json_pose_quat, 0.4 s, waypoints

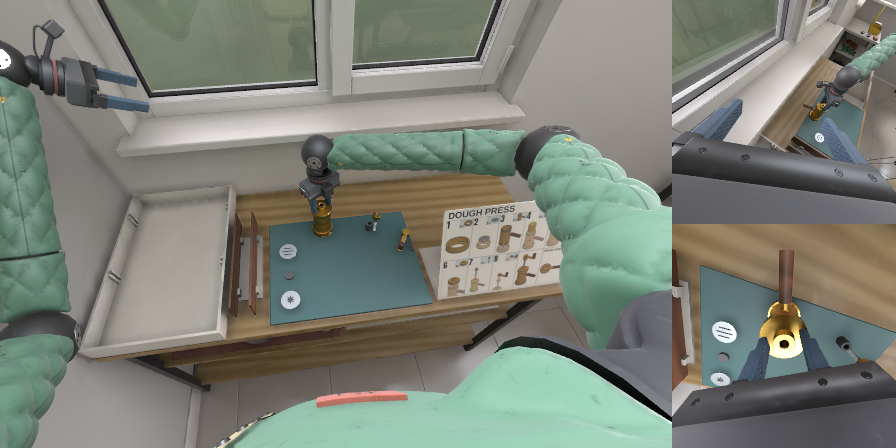R 732 -128 137, 0 0 -100, 41 -91 0, 43. L 869 253 482, 28 -81 -51, -95 -31 -2, 110. Camera 139 -18 849, 58 -15 -80, -25 -97 0
{"right": {"position": [0.732, -0.128, 0.137], "rotation": [0.000, -0.977, -0.211, 0.001], "gripper": 0.043}, "left": {"position": [0.869, 0.253, 0.482], "rotation": [0.284, 0.701, -0.514, 0.405], "gripper": 0.110}}

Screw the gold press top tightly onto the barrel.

{"right": {"position": [0.731, -0.131, 0.154], "rotation": [0.000, -0.973, -0.230, 0.001]}, "left": {"position": [0.867, 0.254, 0.484]}}
